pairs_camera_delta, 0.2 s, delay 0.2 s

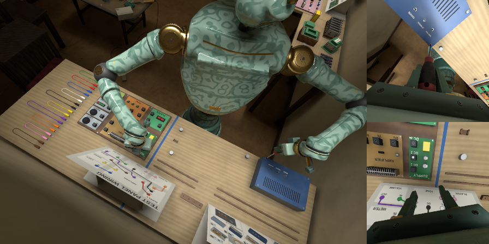R -202 135 923, -9 44 89, 98 18 2, 54. L 449 124 891, -12 15 98, -99 6 -13, 33. Base. Camera 1034, 10 -44 -89

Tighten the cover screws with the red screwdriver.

R: position x=+0 y=+0 z=+0 | L: position x=+1 y=-6 z=-12 rotation rx=+0.6 ry=-2.7 rz=-4.6 grip=-10 | base forward=+0 left=+0 turn_left=+0.0
